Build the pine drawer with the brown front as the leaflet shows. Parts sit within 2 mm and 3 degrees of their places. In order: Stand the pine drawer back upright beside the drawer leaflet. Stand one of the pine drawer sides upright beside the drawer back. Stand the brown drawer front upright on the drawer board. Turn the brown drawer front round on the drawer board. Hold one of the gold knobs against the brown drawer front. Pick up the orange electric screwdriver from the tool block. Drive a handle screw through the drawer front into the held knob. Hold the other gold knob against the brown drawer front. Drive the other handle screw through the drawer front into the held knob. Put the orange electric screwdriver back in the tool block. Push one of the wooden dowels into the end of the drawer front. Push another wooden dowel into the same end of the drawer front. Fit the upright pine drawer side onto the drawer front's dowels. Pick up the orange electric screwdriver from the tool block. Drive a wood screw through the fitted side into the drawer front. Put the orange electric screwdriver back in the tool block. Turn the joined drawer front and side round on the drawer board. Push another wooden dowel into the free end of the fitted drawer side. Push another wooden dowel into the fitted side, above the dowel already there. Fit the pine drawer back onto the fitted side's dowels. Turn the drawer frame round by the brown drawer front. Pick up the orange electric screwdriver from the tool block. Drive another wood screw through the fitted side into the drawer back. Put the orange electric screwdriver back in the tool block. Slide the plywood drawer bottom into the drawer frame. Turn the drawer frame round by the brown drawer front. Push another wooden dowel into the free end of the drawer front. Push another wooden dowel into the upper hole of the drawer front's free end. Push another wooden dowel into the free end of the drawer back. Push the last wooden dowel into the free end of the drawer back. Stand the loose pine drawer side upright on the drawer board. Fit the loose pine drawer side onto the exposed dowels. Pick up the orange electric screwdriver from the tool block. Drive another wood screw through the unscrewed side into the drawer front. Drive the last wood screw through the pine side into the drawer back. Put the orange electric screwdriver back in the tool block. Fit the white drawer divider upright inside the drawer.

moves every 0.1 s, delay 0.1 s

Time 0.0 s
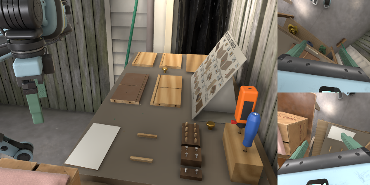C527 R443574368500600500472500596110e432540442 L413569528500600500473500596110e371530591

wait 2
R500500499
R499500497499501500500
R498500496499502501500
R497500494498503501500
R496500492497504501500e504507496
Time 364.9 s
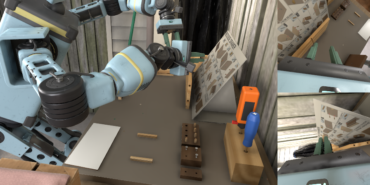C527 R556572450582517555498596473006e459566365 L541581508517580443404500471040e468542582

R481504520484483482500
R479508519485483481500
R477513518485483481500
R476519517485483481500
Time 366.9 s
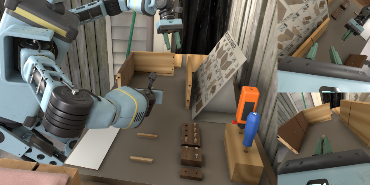C527 R514616473519524595598500480006e460574365 L541581508517580443404500471040e468542582

L500501500
hold
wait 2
B500501500
B502505500
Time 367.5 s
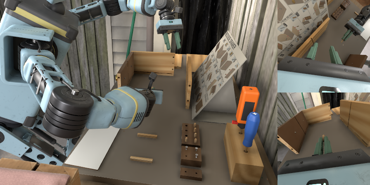C527 R514616473519524595598501480006e460574365 L541582508517580443404500471040e468543582

B504511500
B507516501
B509521501
B511526501
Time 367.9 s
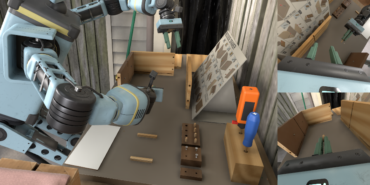C527 R515616479519524595598501480006e460574370 L542581513517580443404500471040e468543587

B513529501
B514532502
B514535502
B515536502
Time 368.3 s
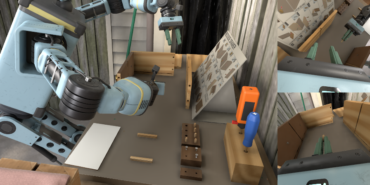C527 R519616493519524595598501480006e464574383 L545582528518580443405500470040e471543600

B516537502
B516537502
B515535502
B514533502
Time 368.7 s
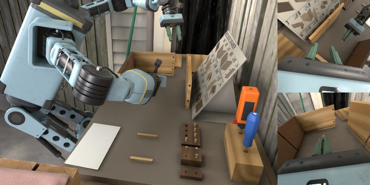C527 R522616511518524595598501481006e468574400 L548582546518580443405500470040e474543617

B512530501
B511527501
B510523501
B508519501
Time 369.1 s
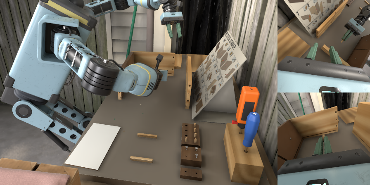C527 R525616525518524595598501481006e471574415 L550581560518580443405500469040e476543632

B506513501
B503508501
hold
hold
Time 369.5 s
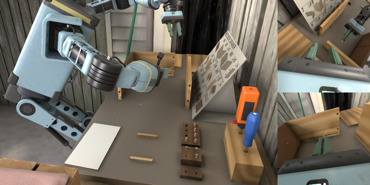C527 R526616531518524595598501482006e473574422 L552582566518580443405500469040e477543639

hold
hold
hold
hold
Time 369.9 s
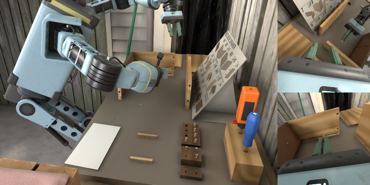C527 R526616531518524595598501482006e473574422 L551582566518580443405500469040e477543639

hold
R518503510500497498500 L501518500500500500460
R536507519500495496500 L502537499
R545515517500499498500 L503546500
R544520508500503501500 L503544500
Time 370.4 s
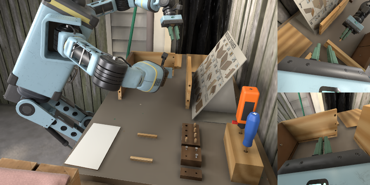C527 R533617534514524596599498486006e480576427 L551589565518580443405500469016e478547639

R532517509500504502500 L501543499e503520501
R519510513499504502500 L501543498e503520499
R509504511 L501543499499500499500e503522500
R503501504 L502541500
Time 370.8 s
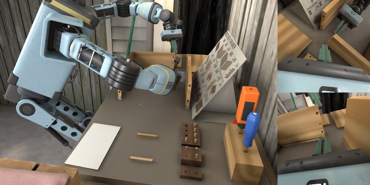C527 R547624539518524595598500482006e488581436 L552608565518580443405500469000e479556640

L501525500
L500509500
hold
hold
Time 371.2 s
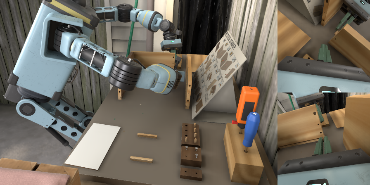C527 R548624540519525595598500481006e489581437 L553619565519579442405500469000e480562640

L496507495
L493514489
L492516487501500500500
L493512488
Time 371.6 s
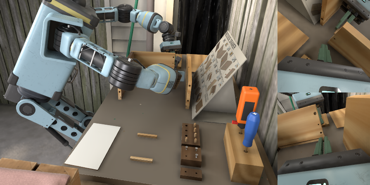C527 R548624540519525595598500481006e489581437 L551622563519580442405500469000e480564639

L495507490
L497503493
L499501496
hold
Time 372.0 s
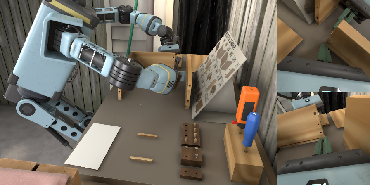C527 R548624540519525595598500481006e489581437 L549626559519580443405501469000e481564638

hold
hold
R499500503
R498500506
R498500508500499501500
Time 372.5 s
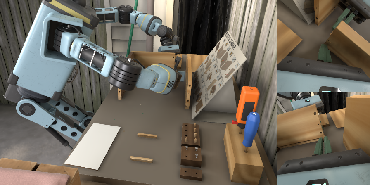C527 R548624541519525595598500481006e489581437 L549626558519580443405501469000e481564637

R498500508
R498500507
R498500507
R499500506e504498504
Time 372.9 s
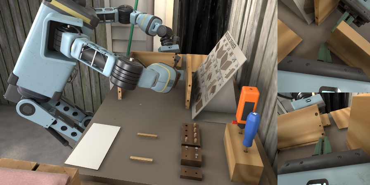C527 R547624544518525595598501482006e490581439 L549626558519580443405501469000e481564637

R500500505
R501500504
R501500503
R501500504
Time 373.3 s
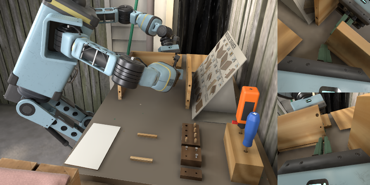C527 R547624546518525595598501482006e491581440 L549626558519580443405501469000e481564637

R501500504
R500500504
hold
hold
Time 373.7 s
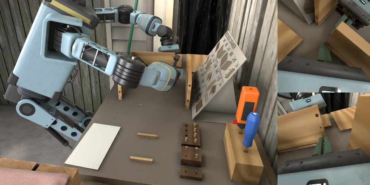C527 R547624547518525595598501482006e492581441 L549626559519580443405501469000e481564637

R500500501
R500500501500499500510
R500500501500500500508
hold
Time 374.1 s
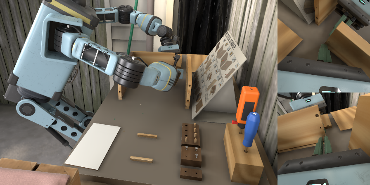C527 R547624547517525595598501482014e492581441 L549626558519580443405501469000e481564637

hold
R500500498
R499500490
R497500484500499500500
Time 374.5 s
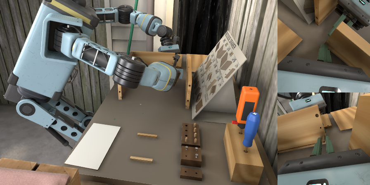C527 R547624547518525595598501482014e492581441 L549626558519580443405501469000e481564637

R498500487
R498500495
R495500501
R491500503
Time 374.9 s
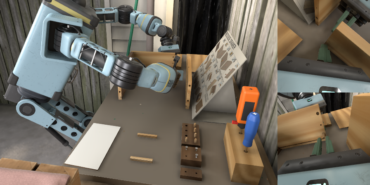C527 R546624543517525595598501482014e490580438 L549626558519580443405501469000e481564637

R493500504
R498500505
R500500506 L499500498
R500499507 L499500496
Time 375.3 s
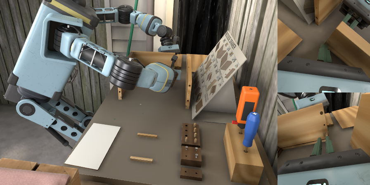C527 R544624545517525595598501482014e489581438 L549626558519580443405501469000e481564637

R499499509501499500500 L498500493499501501500
R499499511 L497500491498501501500
R498499512501498500500 L496500488
R497499514 L495499485497502500500
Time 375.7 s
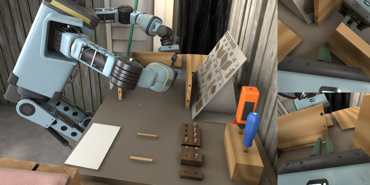C527 R544624546517525595598501482014e490581438 L549626558519580443405500469000e481565637

R497499516501497500500 L494499482497503501500
R497498519 L492499479496503501500
R498499519 L492499478
hold
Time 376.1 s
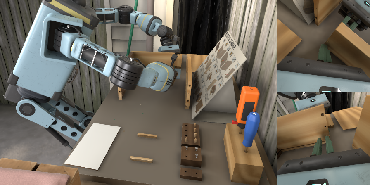C527 R544624547517525595598501483014e490581439 L549626558519580443405500469000e481565637

hold
hold
R500501506501499500506 L496499489498502501500e501499495
R499501496500500500500 L500498499499500500500e500497500
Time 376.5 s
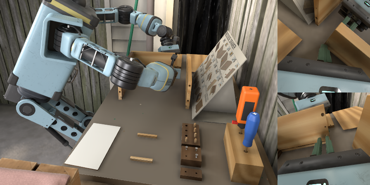C527 R543623547517525595598501482014e490581439 L549626558519580443405500469000e481565637

R489500487 L501492505e498494505
R472496481 L501484509499500500500e497491508
R458490481 L501475507e497489507
R452488482499498498500 L499469501e498484503
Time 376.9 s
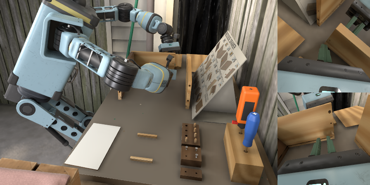C527 R535622541517525595598501482020e485580433 L549621560519580443405501469000e480561638

R456487476496494494500 L499468499e498482501
R466485467492490489500 L500471498
R484488458488486485500 L499485496
R500492452485484483500 L499494494
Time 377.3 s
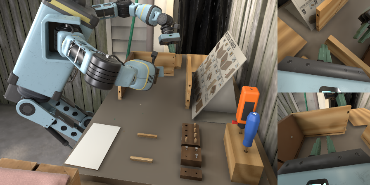C527 R518616530511531594599488492020e472572421 L549609560519580443405501469000e479555639

R508499446481486485500
R510504443479489489500 L500500498
R511507442477493492500
R511508441477496494500
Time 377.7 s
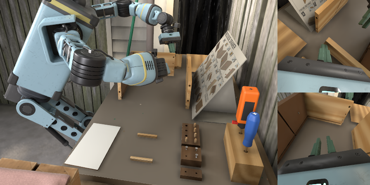C527 R521616507502554584594470517020e462567415 L549608558519580443405500469000e480554638

R510508440477498496500
R509506440478501497500
R508504440478503499500
R507503439479505500500
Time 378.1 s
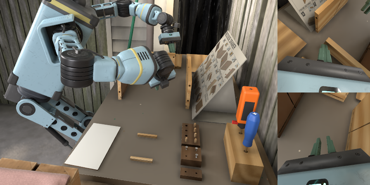C527 R524619482505578563592472528020e455566413 L549608558519580443405500469000e480554638

R505502439479506501500
R503501439479508501500
R501498439480509502500e489503497
R498497440481511503500e490505498
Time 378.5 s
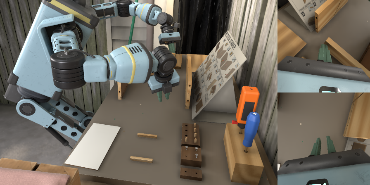C527 R525620457508593537595482526020e449566411 L549608558519580443405500469000e480554638

R496495440481512503500
R493493440481513503500
R489492441482515504500
R487491442483516504500
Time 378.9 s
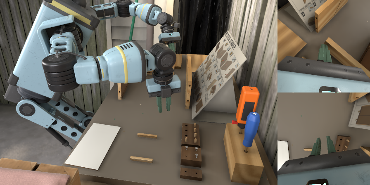C527 R522617432507599509599492512020e444568410 L549608558519580443405500469000e480554638

R487490442483517505500
R492491444483517505500
R510496454485515504500
R529501468488512503500
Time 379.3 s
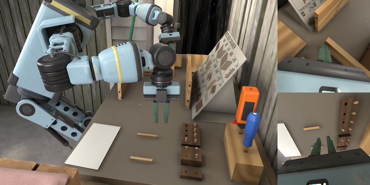C527 R518614408499599485599499489020e442567409 L549608558519580443405500469000e480554638

R544506488492507502500e548491513
R548512504
R539520509
R524526506
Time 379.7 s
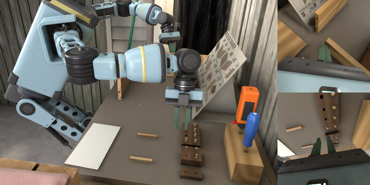C527 R535617404495597476598500481020e459564414 L549608558519580443405500469000e479553638

R512518502
hold
hold
hold
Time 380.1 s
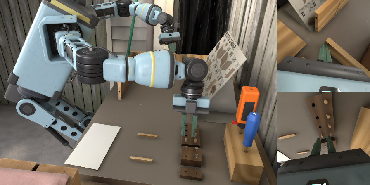C527 R539623405495597476598500481020e466566417 L549608558519580443405500469000e480554638

R499506501
R498512502
R498513502
R499510501
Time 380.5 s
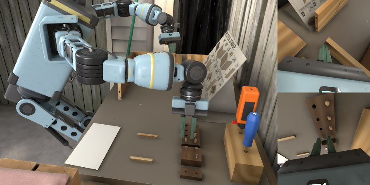C527 R539626405495597476598500481020e465566417 L549608558519580443405500469000e480554638

R500505500
R500502500
hold
hold
R500500500500500500480
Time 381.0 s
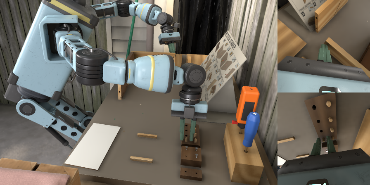C527 R539628405495597476598500481020e465567417 L549608558519580443405500469000e480554638

hold
hold
hold
R500497500
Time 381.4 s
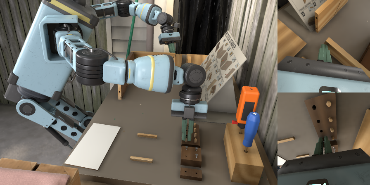C527 R539628405495597476598500481006e465567417 L549608558519580443405500469000e480554638

R500485500
R500471502501500500500
R500462515507500499500
R501459529514500498500
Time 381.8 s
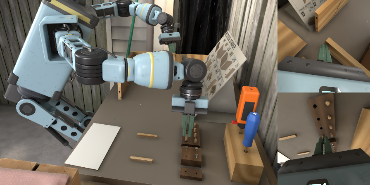C527 R539622406496597476598500481006e465566417 L549608558519580443405500469000e480554638

R502459537517500497500
R502461540517500497500
R502464544518500497500
R502469548518500497500
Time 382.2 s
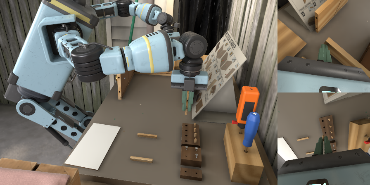C527 R539605420500600498598500481006e464563416 L549608558519580443405500469000e480554638

R502476551518500497500
R502482554518499497500
R502489556517500498500e503498501
R503495557516500498500e503498502 Le501499500
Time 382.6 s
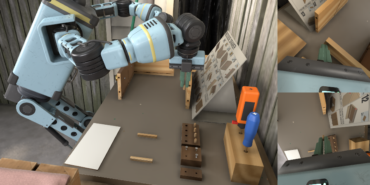C527 R541594442505597524598500481006e465562417 L549608558519580443405500469000e480554638

R503499558515500497500e503500502
R502500558515500497500
R502499557515500498500
R503498556515500497500
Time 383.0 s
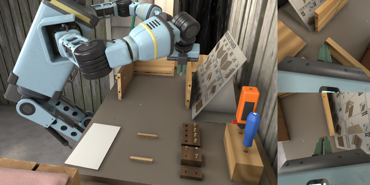C527 R542592467508589545598500481006e467562418 L549608558519580443405500469000e480554638

R503498557515500497500
R502499557515499497500
R502500557515499497500e512502507
R502501557516500497500
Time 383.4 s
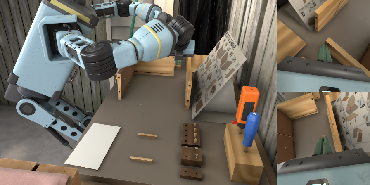C527 R543591491511577563598501482006e471564420 L549608558519580443405500469000e480554638

R502504556517500497500
R502509554518500497500
R503516551520500496500
R502522548521500496500
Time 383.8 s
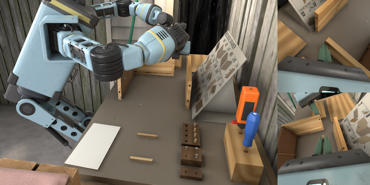C527 R544593515514559579598501482006e477567424 L549608558519580443405500469000e480554638

R502527545521500496500
R502529541520500496500e511536516
R504522535514501497500e511529517
R504511528508501498500e511519516
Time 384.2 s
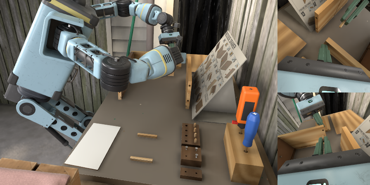C527 R545603535516532593598501483006e482579430 L549608558519580443405500469000e480554638

R502504517
hold
hold
L500500500
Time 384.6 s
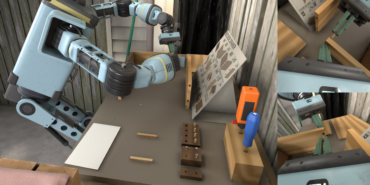C527 R546606542518525595598500482006e485584434 L549608558519580443405500469000e480554638

R500500501
R501500504
R502500507
R502500507
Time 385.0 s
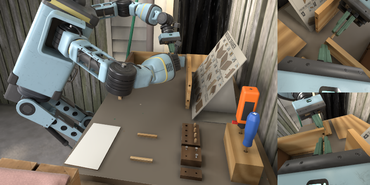C527 R546606543518525595598500482006e485584435 L549608558519580443405500469000e480554638

R501500505
R501500503
R501500503
R501500504
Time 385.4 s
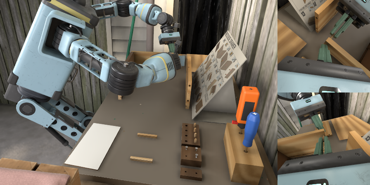C527 R547606545518525595598500482006e487585436 L549608558519580443405500469000e480554638

R501500504
R500501503
R500501502501500500500
hold
